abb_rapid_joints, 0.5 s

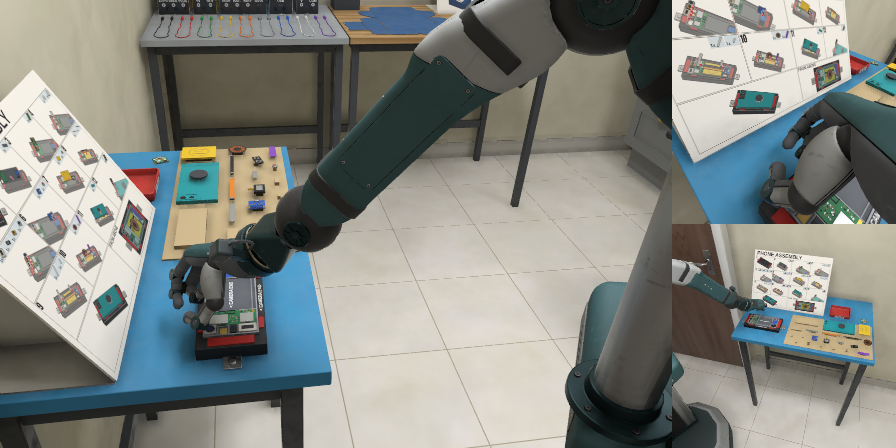R joints -95 46 97 -10 46, -35 671 42, -46 26 -85, 50 87 0, 10, tips 18 29 107, 18 64 107, 7 43 74. Torso joints 600. Base. Camera -477 266 542, 78 34 -53, 41 -91 3
MoveAbsJ [-95.1,46.0,97.0,-10.3,46.1], vmax, fine, tool0;
g_MoveTo 10.2;
Set_thumb [17.9,28.6,106.7];
Set_index [17.9,64.4,107.5];
Set_middle [6.5,43.3,73.7];
Set_torso [599.6];
Set_base [0.0,0.0,0.0];

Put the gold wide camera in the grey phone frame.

MoveAbsJ [-86.3,46.0,97.0,-10.3,46.3], vmax, fine, tool0;
g_MoveTo 10.4;
Set_thumb [17.9,28.4,106.7];
Set_index [17.8,64.4,107.4];
Set_middle [6.5,43.3,73.8];
Set_base [-0.1,0.0,0.1];
